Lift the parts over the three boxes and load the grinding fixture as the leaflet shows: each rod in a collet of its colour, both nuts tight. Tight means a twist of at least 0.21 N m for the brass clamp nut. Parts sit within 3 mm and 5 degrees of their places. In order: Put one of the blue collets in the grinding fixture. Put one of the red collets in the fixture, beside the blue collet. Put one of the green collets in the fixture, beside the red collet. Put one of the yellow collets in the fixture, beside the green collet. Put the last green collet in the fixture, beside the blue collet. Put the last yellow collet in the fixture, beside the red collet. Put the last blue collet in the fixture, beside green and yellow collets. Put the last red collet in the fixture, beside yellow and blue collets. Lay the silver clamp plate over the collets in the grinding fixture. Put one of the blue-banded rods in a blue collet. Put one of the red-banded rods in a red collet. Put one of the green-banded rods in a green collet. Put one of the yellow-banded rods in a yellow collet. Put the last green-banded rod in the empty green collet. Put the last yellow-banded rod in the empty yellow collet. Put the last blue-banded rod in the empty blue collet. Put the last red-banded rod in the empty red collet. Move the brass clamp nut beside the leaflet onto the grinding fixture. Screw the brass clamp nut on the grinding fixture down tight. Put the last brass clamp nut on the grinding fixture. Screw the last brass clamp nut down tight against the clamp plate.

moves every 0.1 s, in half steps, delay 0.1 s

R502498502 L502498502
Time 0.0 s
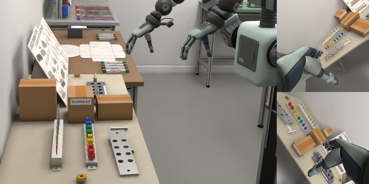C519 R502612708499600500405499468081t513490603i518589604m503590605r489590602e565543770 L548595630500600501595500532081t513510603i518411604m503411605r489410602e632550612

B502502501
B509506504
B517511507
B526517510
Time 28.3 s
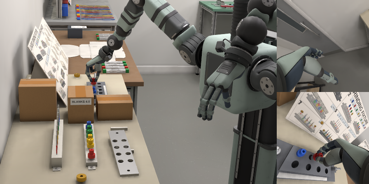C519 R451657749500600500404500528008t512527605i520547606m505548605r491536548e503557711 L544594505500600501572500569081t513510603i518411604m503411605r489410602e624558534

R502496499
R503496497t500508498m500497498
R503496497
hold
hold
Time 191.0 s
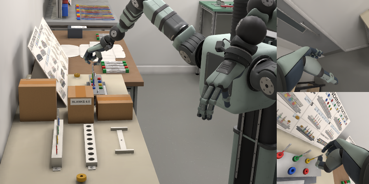C519 R447645770487599505407486534007t514525590i515553592m506536562r492534555e504559715 L543594506500600500572500569081t513510603i518411604m503411605r489410602e624558534

R492476400500488500500
R490480395500488500500
R490484393500488500500
R492488392500486500500
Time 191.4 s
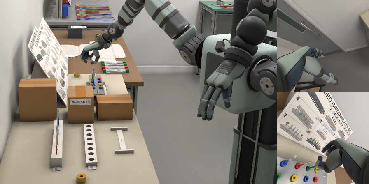C519 R445640750486599504405486526007t514525590i515553592m506536562r492534555e504552702 L543594505500600501572500569081t513510603i518411604m503411605r489410602e624558534

R492492392500484500500
R490496393498482501500
R490498395498484501500
R490498393499484498500
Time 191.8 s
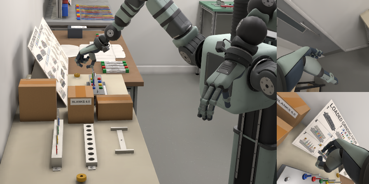C519 R443638726486599502402486515007t514525590i515553592m506536562r492534555e505547687 L544594505500600501572500569081t513510603i518411604m503411605r489410602e624558534

R490498393499486498500
R490498393500486500500
R490500393500486500500e510506426
R490502393498486501500e512510428
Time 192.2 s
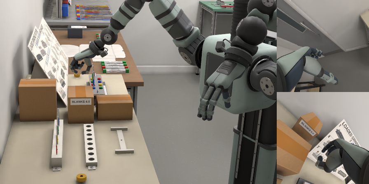C519 R440638703486599501401486505007t514525590i515553592m506536562r492534555e507546673 L543594505500600501572500569081t513510603i518411604m503411605r489410602e624558534

R489504391498486501500e514512432
R490504393500486500500e517512437
R490504395500484500500e516514441
R490506395500484500500e515520444
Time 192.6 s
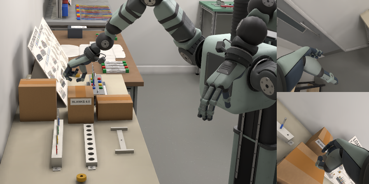C519 R437639679486599499401486494007t514525590i515553592m506536562r492534555e511548658 L544594505500600501572500569081t513510603i518411604m503411605r489410602e624558534

R489508395500486500500e515520450
R490510393498486501500e511512468
R490510395498486499500e506504486
R489508395500486500500e502504491
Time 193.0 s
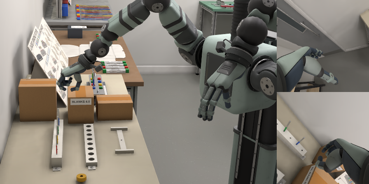C519 R435641656487599498402487483007t514525590i515553592m506536562r492534555e514551648 L544594505500600501572500569081t513510603i518411604m503411605r489410602e624558534

R489508395500484500500e496508495
R489510397500484500500e489512497
R489510405498486501500e484516496
R491512419498488501500e485522485
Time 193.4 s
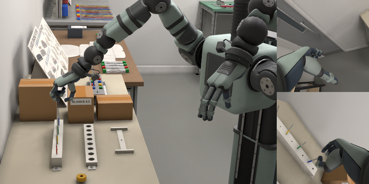C519 R433643633488599497405487472007t514525590i515553592m506536562r492534555e514553646 L544594505500600501572500569081t513510603i518411604m503411605r489410602e624558534

R495522447e486528481
R499530475
R502522493
hold
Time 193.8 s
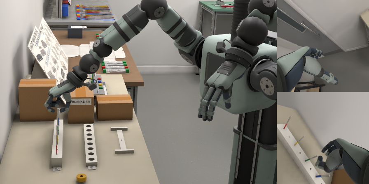C519 R431647620488599496406487467007t514525590i515553592m506536562r492534555e512557643 L544595505500600501572500569081t513510603i518411604m503411605r489410602e624558534

hold
hold
hold
hold
R499500504
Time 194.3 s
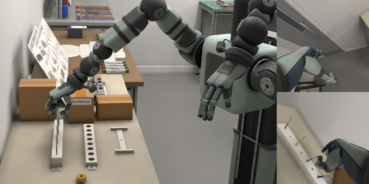C519 R431648620488599495406487467007t514525590i515553592m506536562r492534555e511558643 L544594505500600501572500569081t513510603i518411604m503411605r489410602e624558534

R498500507
hold
hold
hold
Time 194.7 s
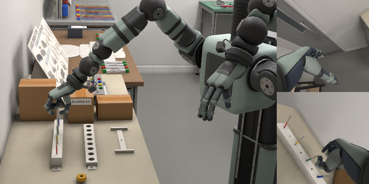C519 R431649620488599495406487467007t514525590i515553592m506536562r492534555e511558643 L544594505500600501572500569081t513510603i518411604m503411605r489410602e624558534

R502512501
R502524501
R501528502
R501524502
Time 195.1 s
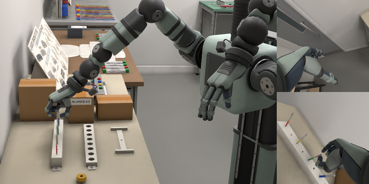C519 R431652620488599495406487467007t514525590i515553592m506536562r492534555e510559643 L544594505500600501572500569081t513510603i518411604m503411605r489410602e624558534

hold
R501504504
hold
hold
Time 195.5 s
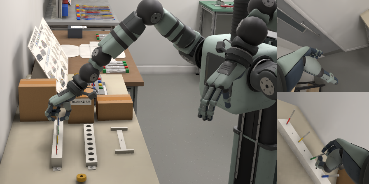C519 R431655620488599495406487467007t514525590i515553592m506536562r492534555e509561642 L544594505500600501572500569081t513510603i518411604m503411605r489410602e624558534

R501498502t500502500i500498500
Rt500505500i500495500
hold
Ri501495500
Rt500502500i501495500
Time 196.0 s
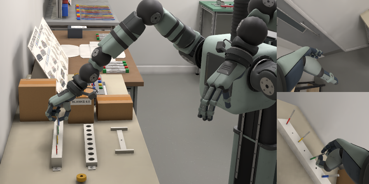C519 R431655620488599495406487467001t514529590i515549592m506536562r492534555e509561642 L544594505500600501572500569081t513510603i518411604m503411605r489410602e624558534

Rt500502500i501495500
Rt500503500i500496499
Rt500500499i500498499
Rm500500499r500500499
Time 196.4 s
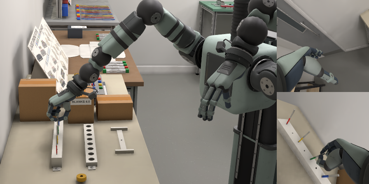C519 R431654620488599495406487467000t514530591i516545592m506536562r492534555e509561642 L544594505500600501572500569081t513510603i518411604m503411605r489410602e624558534

Ri500499499m500500498r500500498
Rt501502499i501498499
Rm500500498r500500498
Ri500498499
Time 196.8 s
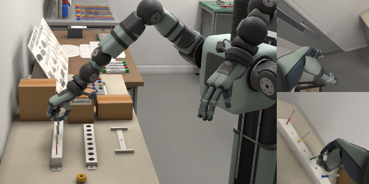C519 R431654620488599495406487467000t514530590i516544592m506536560r492534554e509561642 L544594505500600501572500569081t513510603i518411604m503411605r489410602e624558534

hold
Rt500501500i500499500m500500501r500500501
Rt500499500i501500500
Ri500501500
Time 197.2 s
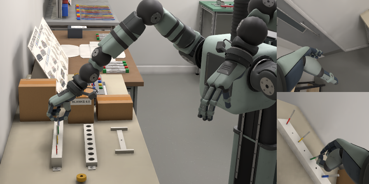C519 R431654620488599495406487467000t515530590i516544592m506536559r492534553e509561642 L544594505500600501572500569081t513510603i518411604m503411605r489410602e624558534

Rt500498500i500502500
hold
Rt500497500i500503500
Rt500495500i499507500m500500501r500500501
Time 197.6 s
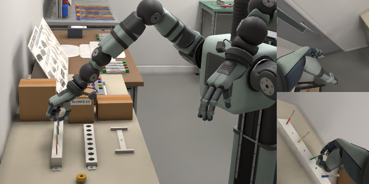C519 R431654620488599495406487467001t515528590i516546592m506536560r492534554e509561642 L544594505500600501572500569081t513510603i518411604m503411605r489410602e624558534

Rt500497500
Rt500499500m500500502r500500501
Rr500500501
hold
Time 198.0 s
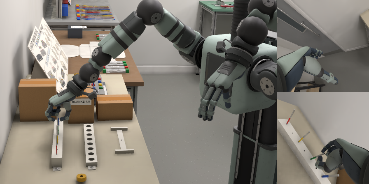C519 R431654620488599495406487467007t515525590i515553592m506536562r492534555e509561642 L544594505500600501572500569081t513510603i518411604m503411605r489410602e624558534

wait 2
R501498504
R502498506
hold
R501500504
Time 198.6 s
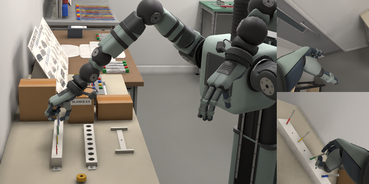C519 R431654620488599495406487467007t514525590i515553592m506536562r492534555e509561642 L544594505500600501572500569081t513510603i518411604m503411605r489410602e624558534

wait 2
Rt500501500i500498499
Rt500505500i500494499
hold
Ri500495500
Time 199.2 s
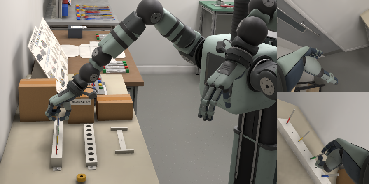C519 R431655620488599495406487467003t514528590i515550592m506536562r492534555e509561642 L544594505500600501572500569081t513510603i518411604m503411605r489410602e624558534

Rt500502500i500495500
Rt500502500i501495500
Rt500503500
Rt500500499i500499499m499500499r500500499
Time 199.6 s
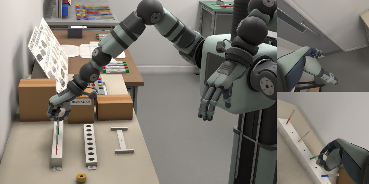C519 R431654620488599495406487467000t514530591i516545592m506536562r492534555e509561642 L544594505500600501572500569081t513510603i518411604m503411605r489410602e624558534

Rm499500498
Rm500500498r500500498
Rt500502499i500498499m500500498
Rr500500498
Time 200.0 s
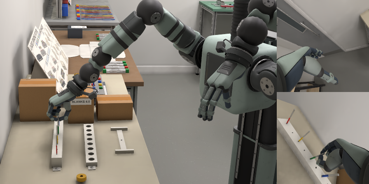C519 R431655620488599495406487467000t514529590i516545591m505536561r492534554e509561642 L544594505500600501572500569081t513510603i518411604m503411605r489410602e624558534

hold
R501494502t501502500m500500499
R501476502
R499456502
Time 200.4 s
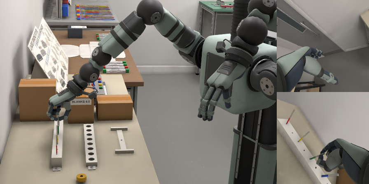C519 R431654620488599495406487467000t514530590i516544592m505536559r492534552e509561642 L544594505500600501572500569081t513510603i518411604m503411605r489410602e624558534

R499440504
R503434510
R509440533500506500500
R516450562500514500500
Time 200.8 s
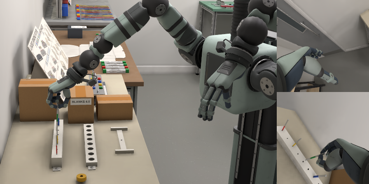C519 R431643621487599495406487467000t515530590i516544592m505536559r492534552e513555645 L544594505500600501572500569081t513510603i518411604m503411605r489410602e624558534

R520456584500520500500
R523458595500522500500
R524458599500524500500
R524458599500524500500
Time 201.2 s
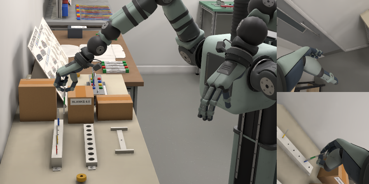C519 R435632639487599497403486482000t515530591i516544592m505536559r492534552e520546651 L544594505500600501572500569081t513510603i518411604m503411605r489410602e624558534

R524458597500524500500
R524460597502524499500
R523462595502526499500
R523468593500526500500e526482518
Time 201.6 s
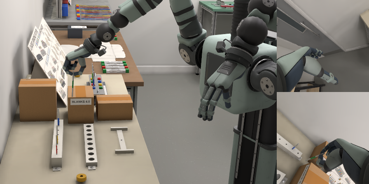C519 R440624657486599500401486498000t515530590i516544592m505536559r492534552e527538658 L544594505500600501572500569081t513510603i518411604m503411605r489410602e624558534

R524476597500524500500
R525486601500520500500
R526496605500518500500
R526506605500518500500e492498517
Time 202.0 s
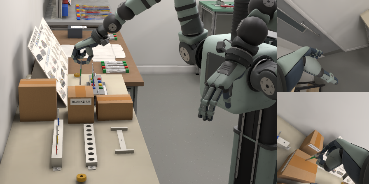C519 R446619681486599502402486517000t515530591i516544592m505536559r492534552e532534664 L544594505500600501572500569081t513510603i518411604m503411605r489410602e624558534

R525512603502522499500e480512487
R523516595502526499500e474512489
R525522593500528500500e468512503
R527524600500528500500e461512515
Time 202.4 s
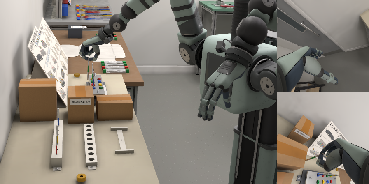C519 R451622702487599504407486533000t515530591i516544592m505536559r492534552e529535666 L544594505500600501572500569081t513510603i518411604m503411605r489410602e624558534

R526524605500526500500e463510529
R526526605500524500500e465508545
R526526605500524500500
R525526601502524501500
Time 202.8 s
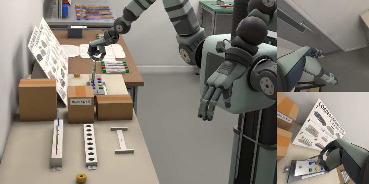C519 R456628723488599506415486550000t515530591i516544592m505536559r492534552e522537672 L544594505500600501572500569081t513510603i518411604m503411605r489410602e624558534

R521532581502520501500
R516536556502514499500
R509540533500508500500
R506538513
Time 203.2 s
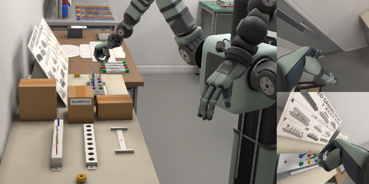C519 R460635739489599509422486561000t515530591i516544592m505536559r492534552e515540683 L544594505500600501572500569081t513510603i518411604m503411605r489410602e624558534

R503524503
R502508501
hold
hold
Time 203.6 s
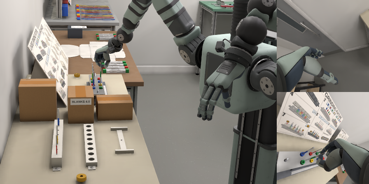C519 R460640740489599509422486561000t515530591i516544592m505536559r492534552e511542686 L543594505500600501572500569081t513510603i518411604m503411605r489410602e624558534

hold
hold
R502500499
hold
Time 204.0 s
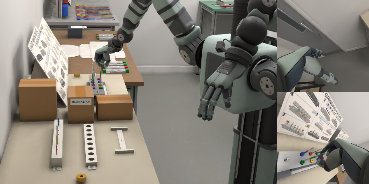C519 R460639740489599509422486561000t515530591i516544592m505536559r492534552e511542686 L544594505500600501572500569081t513510603i518411604m503411605r489410602e624558534

R502498499
R502498499
hold
hold
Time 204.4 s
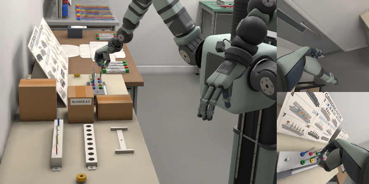C519 R460639739489599509422486561000t515530591i516544592m505536559r492534552e511542685 L544594505500600501572500569081t513510603i518411604m503411605r489410602e624558534

R502500501497500497500
R501500502494500493500
R501500502494500493500
R501502502496500495500
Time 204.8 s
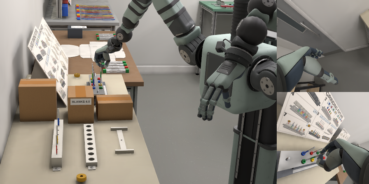C519 R460640739492599506422490561000t515530591i516544592m505536559r492534552e511542686 L544594505500600501572500569081t513510603i518411604m503411605r489410602e624558534

R502506501
R502508501
R502506501
hold
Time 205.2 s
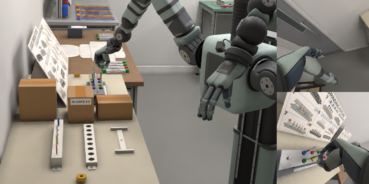C519 R460641740493600505422492561000t515530591i516544592m505536559r492534552e511543687 L543594505500600501572500569081t513510603i518411604m503411605r489410602e624558534

hold
hold
R500504500
R500508500
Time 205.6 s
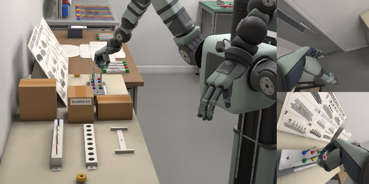C519 R460641740493600505422492561000t515530591i516544592m505536559r492534552e511543687 L544594505500600501572500569081t513510603i518411604m503411605r489410602e624558534

R501508502
R502508501
R502504501
hold
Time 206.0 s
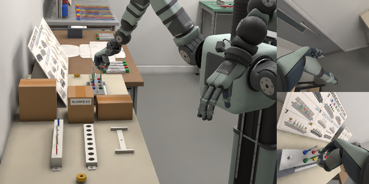C519 R460643739494600505421492561000t515530591i516544592m505536559r492534552e509544687 L543594505500600501572500569081t513510603i518411604m503411605r489410602e624558534

hold
R502510501
R502522501
R501526502
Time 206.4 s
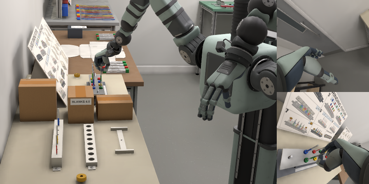C519 R460645739493600505421492561000t515530591i516544592m505536559r492534552e509544688 L544594505500600501572500569081t513510603i518411604m503411605r489410602e624558534

R501522502
R501514502
hold
hold
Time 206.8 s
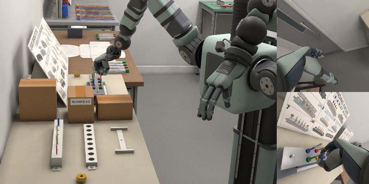C519 R460649740493600505421492561000t515530590i516544591m505536559r492534552e506547689 L543594505500600501572500569081t513510603i518411604m503411605r489410602e624558534

hold
R502500501i500499500
Rt500501500i500499500
Rt500499500i500501500
hold
Rt500498500i500501500
Ri500501500
Rt500497500i499503500
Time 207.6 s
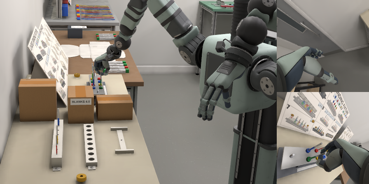C519 R460649740493600505421492561000t515529591i516546592m505536559r492534552e506547689 L544594505500600501572500569081t513510603i518411604m503411605r489410602e624558534

Rt500495500i499507500m500500501r500500501
Rt500497500i499507500m500500502r500500502
Rt500499500
Rm500500502r500500502
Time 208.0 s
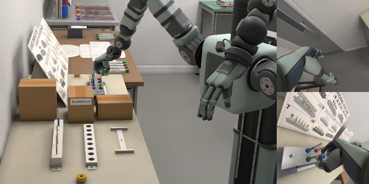C519 R460649740494600505421492561006t515525590i515551592m505536560r492534553e506547690 L543594505500600501572500569081t513510603i518411604m503411605r489410602e624558534

hold
hold
Rm500500501
R502496499
R500480494
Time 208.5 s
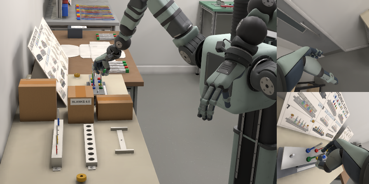C519 R460649740494600505421492561007t515525590i515553592m505536562r492534555e506547690 L543594505500600501572500569081t513510603i518411604m503411605r489410602e624558534

R497464484500498500500
R493472454500490500500
R488488422498482501500
R484498403501476502500
